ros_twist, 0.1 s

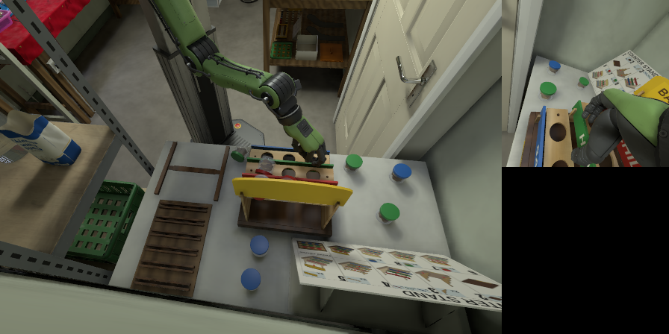R 620 -152 135, 1 1 -100, 100 0 1, 56, tips 15 12 124, 24 82 125, 6 82 126, -10 40 66. Base. Camera 795 -542 741, -38 35 -85, 74 67 -6

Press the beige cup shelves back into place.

twist: {linear: {x: 0.113, y: -0.010, z: -0.015}, angular: {x: 0.30, y: 0.00, z: -0.46}}
gripper: {position: 0.056}
thumb: {thumb_x: 0.000, thumb_y: 0.000, thumb_z: 0.000}
index: {index_x: 0.000, index_y: 0.000, index_z: 0.000}
middle: {middle_x: 0.000, middle_y: 0.000, middle_z: 0.000}
ring: {ring_x: 0.000, ring_y: 0.000, ring_z: 0.000}
cmd_vel: {linear: {x: 0.000, y: 0.000}, angular: {z: 0.00}}
